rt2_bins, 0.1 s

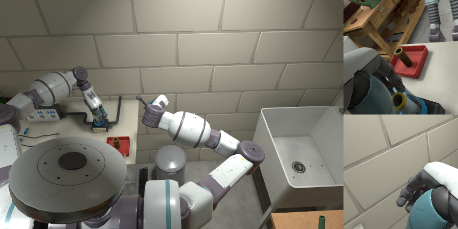R 715 -132 249, 54 44 -72, 64 -77 1, 48, tips 21 23 153, 30 92 154, 6 92 154. L 765 188 119, 1 -1 -100, 69 72 0, 41, tips 23 -27 153, 30 -90 155, 6 -86 153. Base. Camera -195 -202 1205, 66 -3 -75, -4 -100 0

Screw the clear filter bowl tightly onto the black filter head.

0 128 128 128 128 128 128 152 128 128 128 128 128 128 128 128 128 128 129 128 129 128 87 198 128 128 128 128 128 128 128 128 128 128 128 128
